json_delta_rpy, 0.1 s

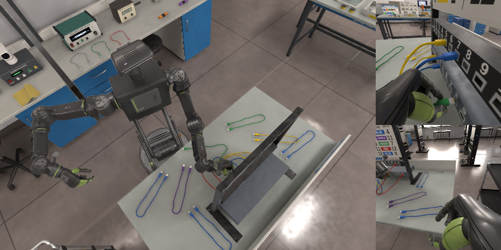R 331 -422 286, -12 63 -77, 98 18 0, 14, tips 15 26 124, 15 67 125, 6 44 74, -10 40 66, -22 39 60. L 625 268 103, 58 24 -78, 32 -95 -5, 3, tips 14 -33 125, 16 -58 127, 7 -43 73, -10 -41 65, -21 -40 58. Base. Camera 859 -54 1322, -47 17 -87, 44 90 -6

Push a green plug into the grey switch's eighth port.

{"left": {"position": {"x": 1.7, "y": 0.2, "z": 0.0}, "grip": 0.00}}
